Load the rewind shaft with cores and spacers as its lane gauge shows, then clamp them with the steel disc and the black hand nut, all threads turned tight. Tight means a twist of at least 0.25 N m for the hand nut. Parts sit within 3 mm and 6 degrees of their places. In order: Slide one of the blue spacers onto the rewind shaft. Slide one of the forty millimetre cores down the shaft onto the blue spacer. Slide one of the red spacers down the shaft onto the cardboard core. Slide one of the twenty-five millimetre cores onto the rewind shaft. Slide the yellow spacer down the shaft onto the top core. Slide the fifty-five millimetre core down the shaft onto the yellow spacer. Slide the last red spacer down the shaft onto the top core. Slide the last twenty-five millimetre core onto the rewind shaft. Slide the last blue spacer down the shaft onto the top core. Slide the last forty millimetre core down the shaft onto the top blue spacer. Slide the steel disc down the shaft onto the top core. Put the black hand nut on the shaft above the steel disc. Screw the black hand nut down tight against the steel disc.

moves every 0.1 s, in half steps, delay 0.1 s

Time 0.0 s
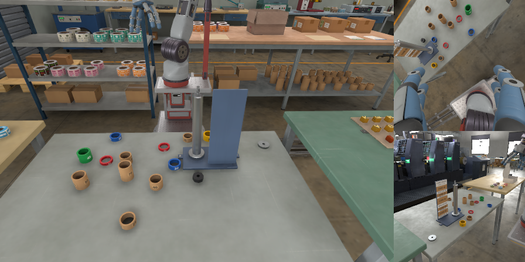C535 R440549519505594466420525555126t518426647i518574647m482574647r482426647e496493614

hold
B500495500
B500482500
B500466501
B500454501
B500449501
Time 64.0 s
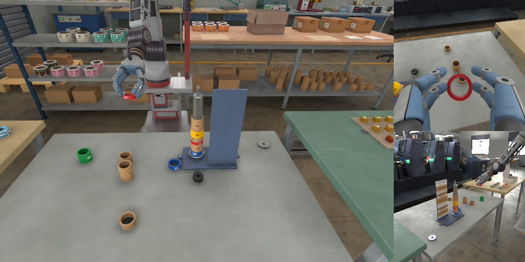C535 R436593445494564424400499507046t518469646i518530647m482532647r482468647e438484556

R595452486509472500500r500509498
R602456478508474499500
R606458477511478500500m500492498
R607462474512480501500
R608464471510480502500m500491498r500509498
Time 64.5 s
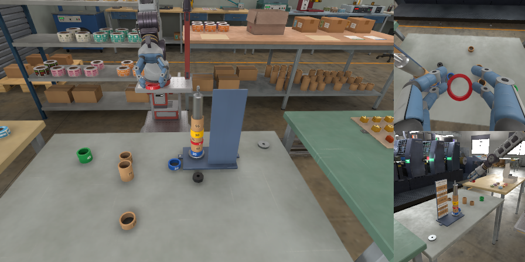C535 R462581440513571431402500482046t518469646i518530647m482533646r482468647e440484561

R607470470512480501500
R606474468514482502500m500490499
R605476466513482505500r500510498
R603480465512482503500
R587484470512486501500
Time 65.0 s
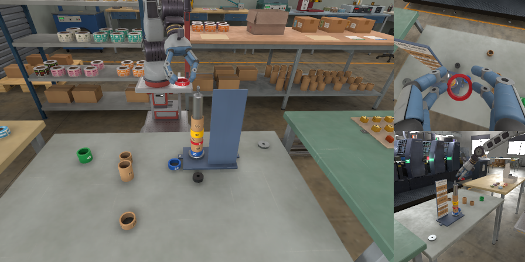C535 R491574433520579442406499465046t518469646i518530647m482532647r482468647e447486551

R566488477510490502500m500489498
R536492488
R511498495r500511498
Rm500488498
hold
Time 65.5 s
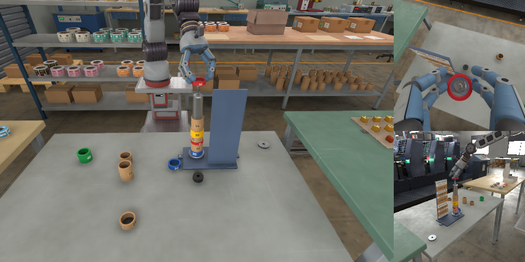C535 R504572429523582448408500460046t518469646i518530647m482532647r482468647e453489543

R500500500
R500514500497500499500
R499540503492500497500m500488498
R499554503489500496500r500512498
R501548502m500487498
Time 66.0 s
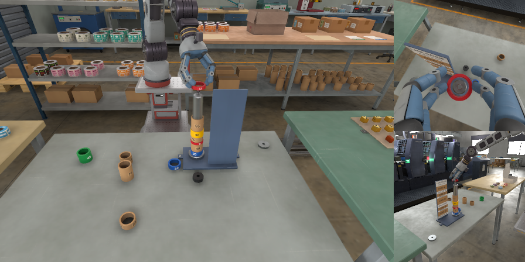C535 R503577429524580445408500460046t518469646i518530647m482532647r482468647e453489542

R500538500
R500530500m500487497
R500532500r500513497
R500542500
R500560500
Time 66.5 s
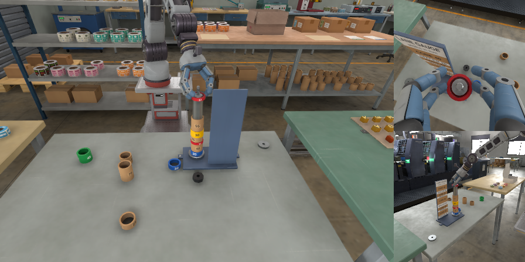C535 R503586429524579444408500460046t518469646i518530647m482532647r482468647e454491539

R500578500r500513497
R500580500500498500500r500514497
R500560500
R500536500t500496500i500504500m500490498r500510498
R500516500t500493500i500508500m500495498r500506498
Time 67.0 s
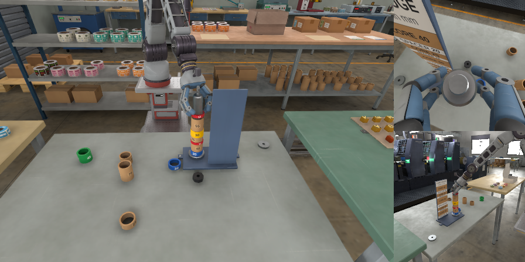C535 R503604429525579444409500459046t518469646i518530647m482532647r482468647e458495531

R500504500t500490500i500510500m500499498r500501499
Rt500491500i500509500m500502499r500497499
Rm500504500r500496500
Rm500505500r500495500
Rm500507501r500493501
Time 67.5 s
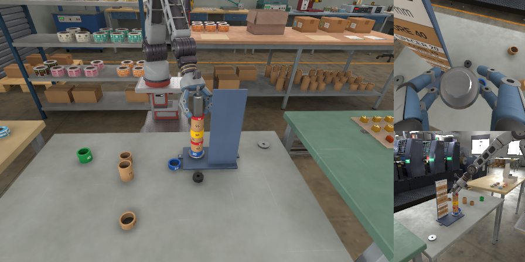C535 R503607429525579444409500459068t518458647i518541647m482534646r482465646e459496529

R498498505m500507501r500494501
R488494527r500495500
R471488552500502500500
R445486564500506500500
R424488560500510500500
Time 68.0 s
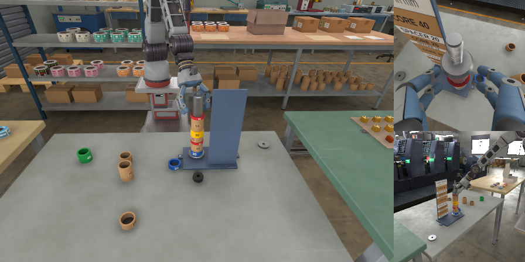C535 R499605436524579444408500460070t518457646i518542647m482543647r482457646e456493534

R410502529500514500500
R405518492499518498500t500501500i500499500m500499500r500501500
R412534454500520500500
R425538431500518500500
R438544416498516501500
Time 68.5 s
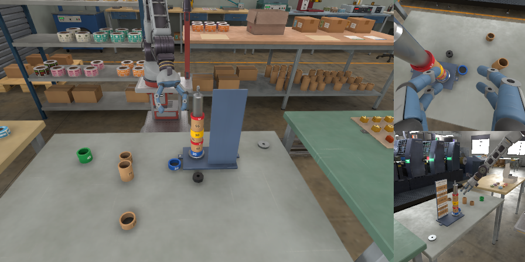C535 R476609436516578440403500474069t518457647i518542647m482542647r482457646e449490538

R447544410498512501500
R454546407498510501500
R457544405498510501500
R462546405498510501500
R466546404498508501500
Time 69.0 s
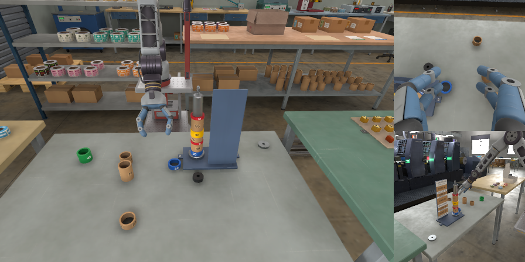C535 R464620413510578438401500484068t518458647i518542647m482542647r482458646e447502516

R469546402498506501500
R470546404497506499500
R474546402497506499500
R476544401498506501500
R477546401498504501500
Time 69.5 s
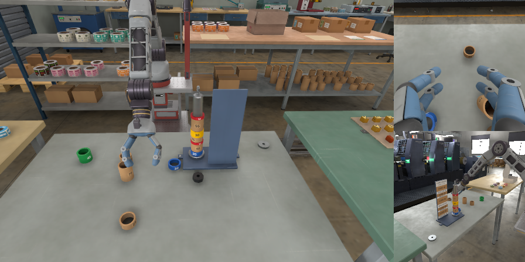C535 R455634383506577437400500491068t518458647i518542647m482542647r482458646e445521495

R478544402498504501500
R478546402498504501500
R479544404497504499500
R482538416
R487528436498502501500
